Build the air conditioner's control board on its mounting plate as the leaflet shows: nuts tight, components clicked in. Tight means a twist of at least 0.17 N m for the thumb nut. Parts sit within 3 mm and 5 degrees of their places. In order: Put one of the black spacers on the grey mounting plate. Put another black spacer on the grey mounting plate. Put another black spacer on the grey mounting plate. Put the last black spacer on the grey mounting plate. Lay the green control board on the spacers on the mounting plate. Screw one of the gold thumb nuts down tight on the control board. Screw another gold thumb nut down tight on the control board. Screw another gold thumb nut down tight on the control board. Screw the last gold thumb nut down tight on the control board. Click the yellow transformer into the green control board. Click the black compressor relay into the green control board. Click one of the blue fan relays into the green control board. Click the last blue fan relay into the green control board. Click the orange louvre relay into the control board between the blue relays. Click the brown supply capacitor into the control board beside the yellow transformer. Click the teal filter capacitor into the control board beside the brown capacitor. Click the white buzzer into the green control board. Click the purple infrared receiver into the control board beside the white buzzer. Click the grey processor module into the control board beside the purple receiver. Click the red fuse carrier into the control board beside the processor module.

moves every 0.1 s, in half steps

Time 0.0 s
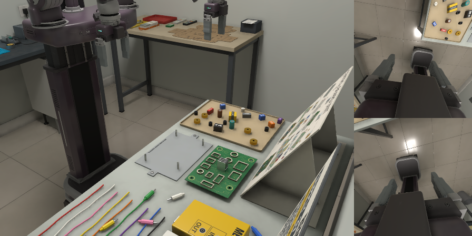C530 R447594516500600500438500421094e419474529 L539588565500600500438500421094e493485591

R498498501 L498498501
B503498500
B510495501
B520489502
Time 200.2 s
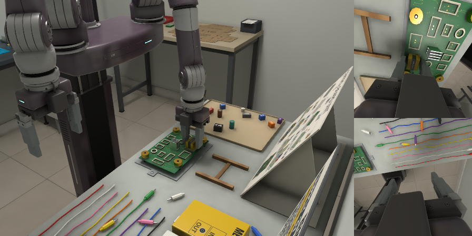C530 R436594389500600500443500418094e429480429 L511644457500600500419500558040e501522483

hold
L500496503
L500478503
L503458508
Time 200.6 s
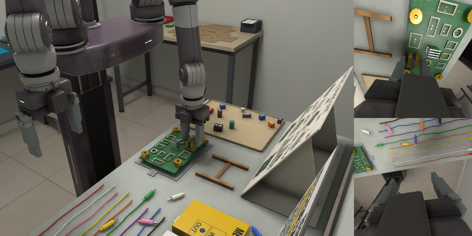C530 R436594389500600500443500418094e429480429 L511641458500600500419500558040e501521484

L521448529500498500500
L541452554500492500500
L558474574500486500500
L565500581500480500500
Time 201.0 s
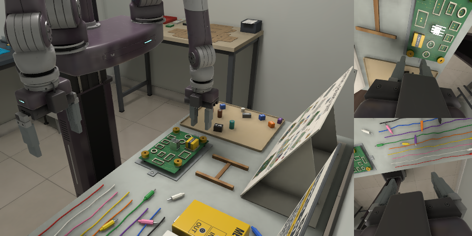C530 R436594389500600500443500418094e429480429 L520634469500600500415500552040e507511491

L567514585500478500500
L563520583500478500500
L554524569500482500500
L541526554502486499500
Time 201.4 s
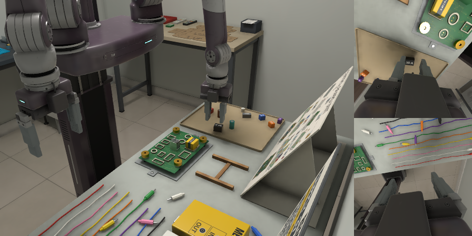C530 R436594389500600500443500418094e429480429 L533638484499600499408500539040e519513499

L527522538502490499500
L516516523
L506508513
L502502506
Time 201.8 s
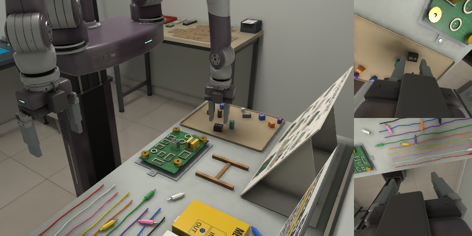C530 R436594389500600500443500418094e429480429 L536641489500600500407500536040e524516502

hold
hold
hold
L501518502
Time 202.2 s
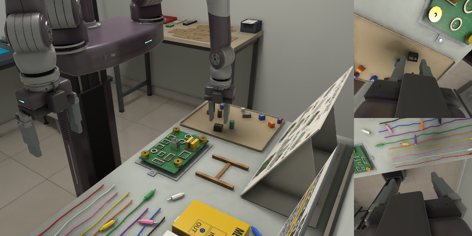C530 R436594389500600500443500418094e429480429 L536642488500600500407500537040e524516502

L501536502
L501540504
L500530503
L500516503
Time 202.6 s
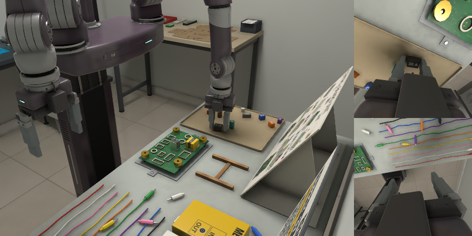C530 R436594389500600500443500418094e429480429 L536649489500600500407500537040e525523500

hold
hold
hold
L498498501500500500460
hold
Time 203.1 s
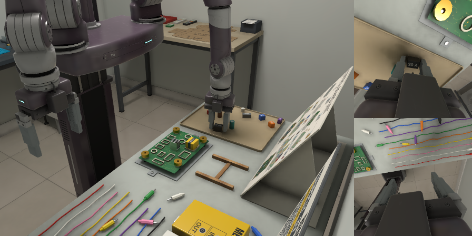C530 R436594389500600500443500418094e429480429 L536650489500600500407500537032e525524500

hold
hold
L500494503
L500474503
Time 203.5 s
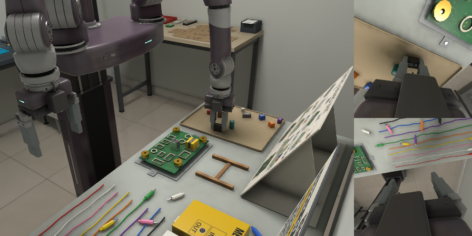C530 R436594389500600500443500418094e429480429 L536649489500600500407500537029e525524500

L496450498500498500500
L479434473500478500500
L457432447500454500500
L440452422500428500500
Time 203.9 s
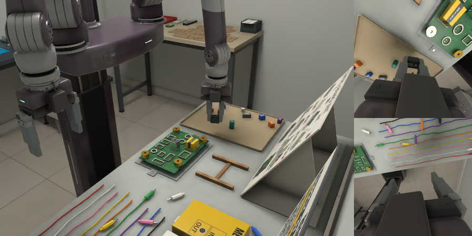C530 R436594390500600500443500418094e429480429 L532637483501600500402501521029e519513499

L427476407500410503500
L422488401500402503500
L424490400498400501500
L423494402497400502500
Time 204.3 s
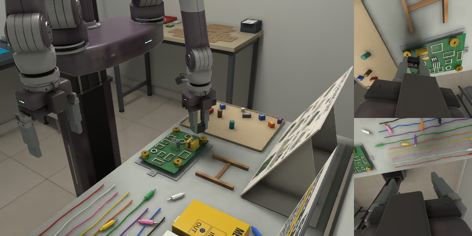C530 R436594389500600500443500418094e429480429 L515633460501600501416501445029e504512488

L427500407497406502500
L444522432498440501500
L467546460498474501500
L487546485
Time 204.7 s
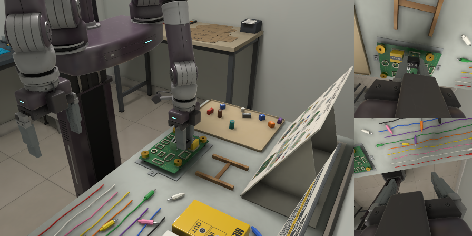C530 R436594389500600500443500418094e429480429 L505639447500600501442501419029e496520481

L496532498
L500516503
hold
hold
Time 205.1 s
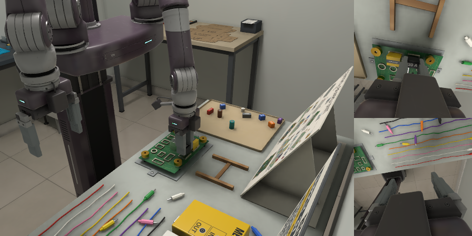C530 R436594389500600500443500418094e429480430 L505642447500600500442500419029e496524480

hold
hold
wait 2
L497504502
L497508502500498500500
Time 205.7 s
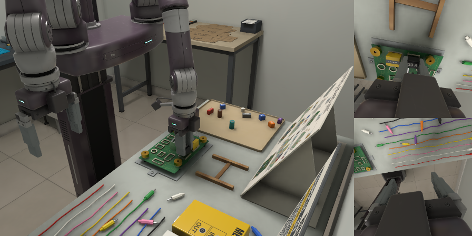C530 R436594389500600500443500418094e429480429 L504643447500600500442500419029e496524480

L498512504
L500512503
hold
L500502503
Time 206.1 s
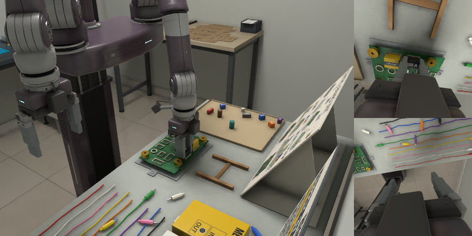C530 R436594389500600500443500418094e429480429 L504645447500600500442500418029e496527479

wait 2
L500508503
L500516503
L500516503
hold
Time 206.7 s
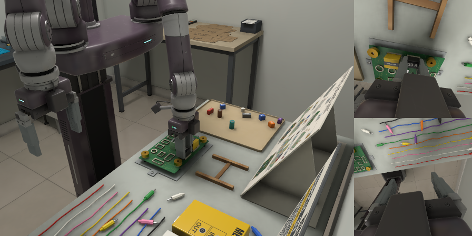C530 R435594390500600500443500418094e429480429 L504645447500600500442500418029e496527479

hold
L500520503
L500522503
hold
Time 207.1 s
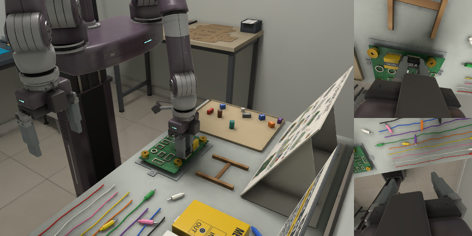C530 R435594390500600500443500418094e429480429 L504646447500600500442500418029e496527479

hold
hold
L500510503
L499500506
L499496506
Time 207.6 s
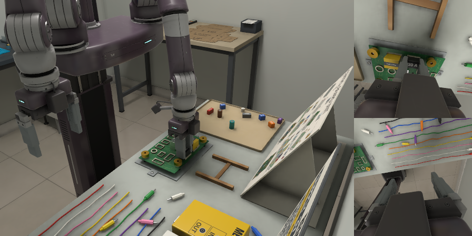C530 R436594389500600500443500418094e429480429 L504646447500600500442500418029e496527479

hold
hold
hold
L500498503
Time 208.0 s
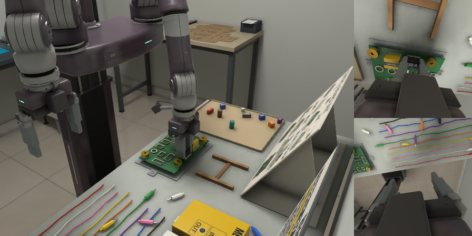C530 R436594389500600500443500418094e429480430 L504646447500600500442500418029e496527479

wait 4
L500498503
hold
hold
L500498503500500500510
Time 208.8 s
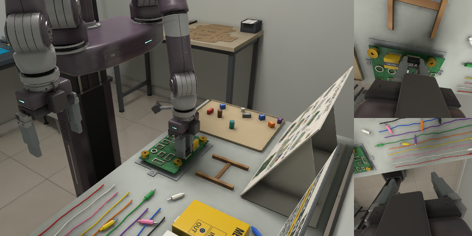C530 R436594389500600500443500418094e429480430 L504646447500600500442500418031e496527479

L500498503500500500505
hold
hold
hold
L500484503
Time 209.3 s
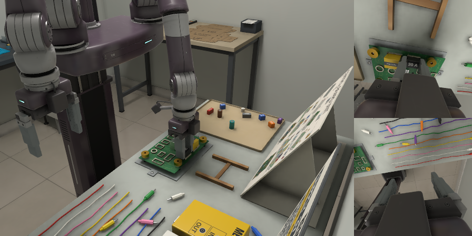C530 R436594389500600500443500418094e429480429 L504646447500600501442500418034e496527479

L501460504
L509442523500496500500
L523436553500490500500
L538454578500482500500
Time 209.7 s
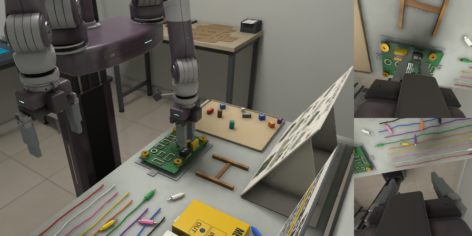C530 R436594389500600500443500418094e429480429 L507635452500600500445500416034e497516483

L547482597500474500500
L551500606500468500500
L552504608502466499500
L552504608503468500500
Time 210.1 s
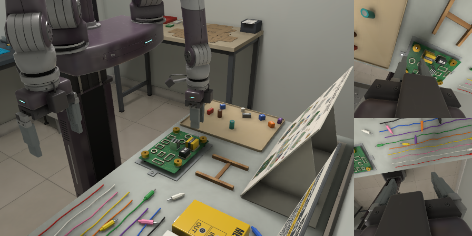C530 R436594389500600500443500418094e429480429 L517633472500600500464500407034e507509492

L552506608502468499500
L553506609502468499500
L553504609500468500500
L553504609500466500500
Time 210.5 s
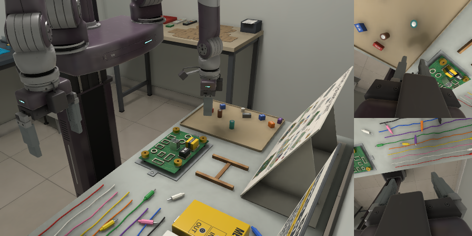C530 R436594389500600500443500418094e429480429 L528634495500600500487500401034e520508504

L552504608500466500500
L552508608500468500500
Re500498500 L552510608500468500500e546512590
L545516595500472500500e535518583
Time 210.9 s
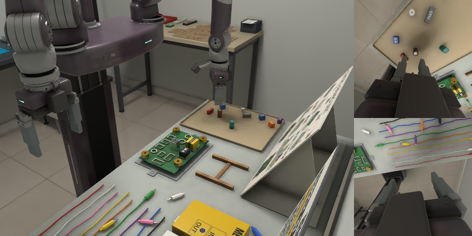C530 R436594389500600500443500418094e429480429 L538636514500600500508500400034e532509521

Re500500503 L539522575500476500500e526526568
L527522552500484500500
L519518533
L510510517
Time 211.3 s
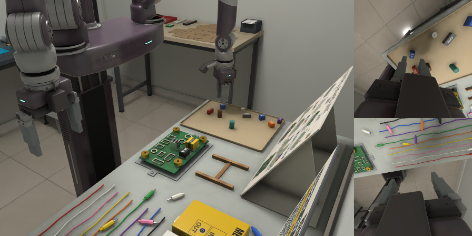C530 R436594390500600500443500418094e429480429 L545641529500600500522500403034e537514531

L505504507
hold
L501498502
hold
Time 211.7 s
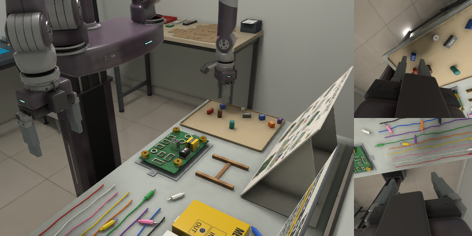C530 R436594389500600500443500418094e429480429 L546641529500600500522500403034e537515532

hold
L498502501500500500491
L498518501
L498532501
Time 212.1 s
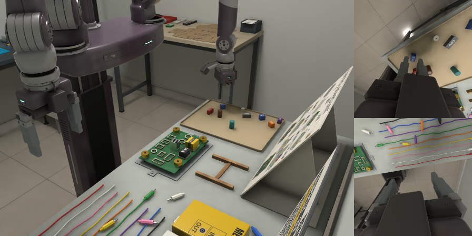C530 R436594390500600500443500418094e429480429 L546642529500600500522500403025e538516532

L500534500500502500500
L498528501
L498516501
hold
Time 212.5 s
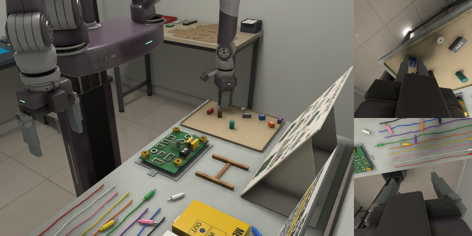C530 R436594389500600500443500418094e429480429 L546649529500600500521500402025e539522532

hold
hold
hold
hold
L498498501500500500475
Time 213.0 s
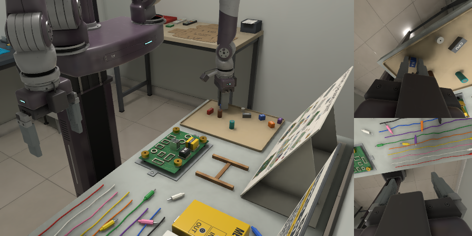C530 R436594389500600500443500418094e429480429 L546649529500600500522500402020e539522532

hold
hold
hold
L500486500
Re500502500 L500462500e504462499
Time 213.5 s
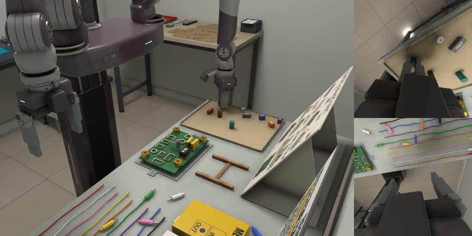C530 R436594390500600500443500418094e429480429 L545649529500600500522500402014e538521532

Re500504500 L487440489500506500500e496442488
L466432465500514500500
L444442439500524500500
L425468421501532502500
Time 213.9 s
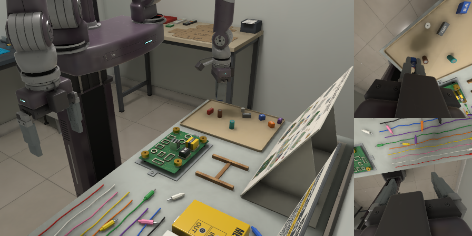C530 R436594390500600500443500418094e429480430 L540635522500600500512500401014e533508525

L418488411500538503500
L415494408498542501500
L416494410498542501500
L414494414498540501500
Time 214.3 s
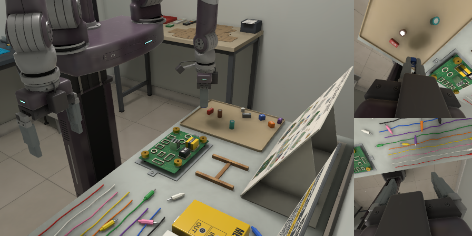C530 R436594389500600500443500418094e429480430 L522633502500600500483500401014e518506507

L414494414498542501500
L416496412498542501500
L419498417500540500500
L425502426498536501500
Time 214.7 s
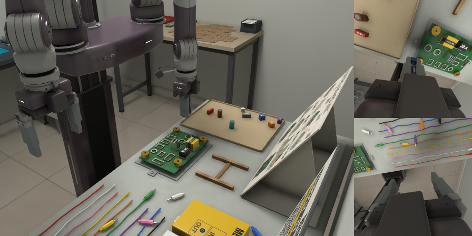C530 R436594389500600500443500418094e429480430 L505632483500600501455501411014e501505492

L434508434498532501500
L452530456498520501500
L470550475
L486548490498502501500
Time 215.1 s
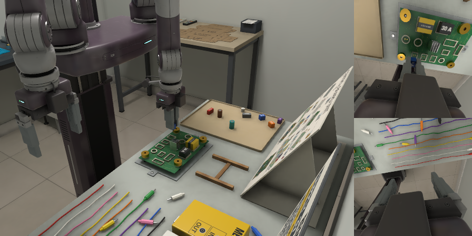C530 R436594389500600500443500418094e429480430 L495638472500600501442501419014e493511482

L494532499
L498514501
Le503504490
Le501500492
